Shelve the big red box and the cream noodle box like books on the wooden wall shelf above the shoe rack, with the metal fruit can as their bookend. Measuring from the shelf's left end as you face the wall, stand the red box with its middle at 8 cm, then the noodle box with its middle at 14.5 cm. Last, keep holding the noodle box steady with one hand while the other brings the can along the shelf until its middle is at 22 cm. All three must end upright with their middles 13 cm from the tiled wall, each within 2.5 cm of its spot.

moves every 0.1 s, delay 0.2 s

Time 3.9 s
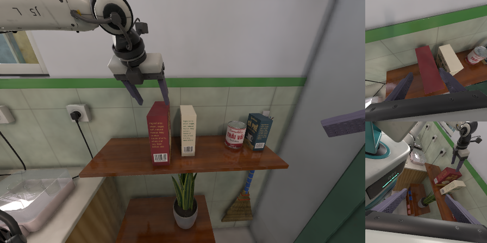C524 R543526269437560549529460587128e626546217 L477533363505580560600498495088e407490284

L503503514499494500500e513503516
L502501507e505503507
hold
L500499500500500500500
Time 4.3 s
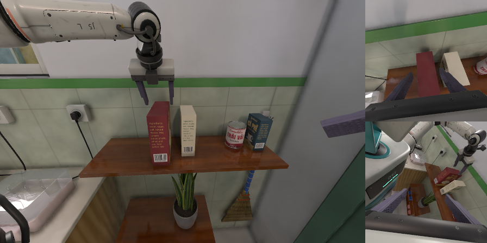C524 R543527269437560549529460587128e626546217 L479535372496583556600500507088e418490296

hold
L500500500
L500507501e497505504
L500516502e494511510
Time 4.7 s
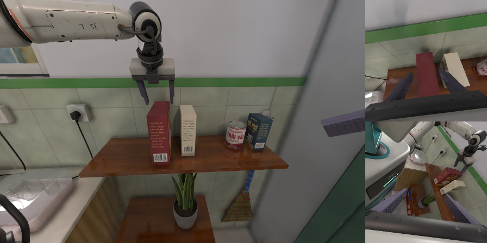C524 R543526269437560549529460587128e626546217 L479535373496583556600500508088e418490297

L500524504e493513512
L500528505e495511510
L500526504
L500521502
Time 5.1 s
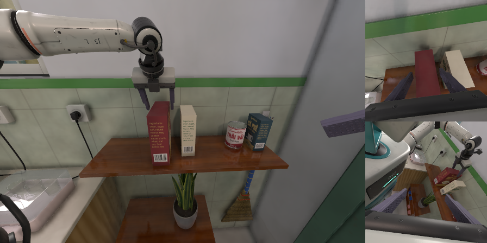C524 R543527269437560549529460587128e626547217 L479543374496583556600500507088e417494300

L500513501
hold
hold
L500500500500500500479
